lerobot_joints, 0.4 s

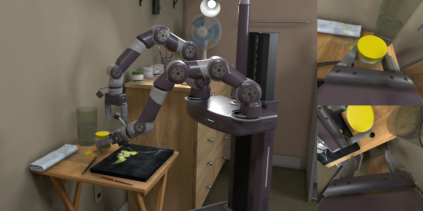R joints 2 28 21 85 0 47 150, 497 -202 815, -1 0 -100, 48 -88 -1, 85. L joints -25 53 30 74 147 45 14, 580 -148 736, 58 -70 -41, -77 -64 0, 69. Torso joints 556. Camera 1033 1349 1278, -43 -87 -24, -90 44 0
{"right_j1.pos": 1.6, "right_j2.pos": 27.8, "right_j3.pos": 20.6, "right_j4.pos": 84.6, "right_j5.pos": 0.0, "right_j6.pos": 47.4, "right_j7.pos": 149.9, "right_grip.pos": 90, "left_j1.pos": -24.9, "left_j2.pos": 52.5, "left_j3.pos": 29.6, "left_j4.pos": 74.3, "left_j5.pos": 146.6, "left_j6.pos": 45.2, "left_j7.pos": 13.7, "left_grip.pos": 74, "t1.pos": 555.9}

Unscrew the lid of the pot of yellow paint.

{"right_j1.pos": -1.9, "right_j2.pos": 36.9, "right_j3.pos": 17.5, "right_j4.pos": 74.2, "right_j5.pos": 0.0, "right_j6.pos": 51.7, "right_j7.pos": 153.5, "right_grip.pos": 90, "left_j1.pos": -28.1, "left_j2.pos": 49.8, "left_j3.pos": 32.4, "left_j4.pos": 77.6, "left_j5.pos": 152.3, "left_j6.pos": 47.9, "left_j7.pos": 9.9, "left_grip.pos": 63, "t1.pos": 555.8}
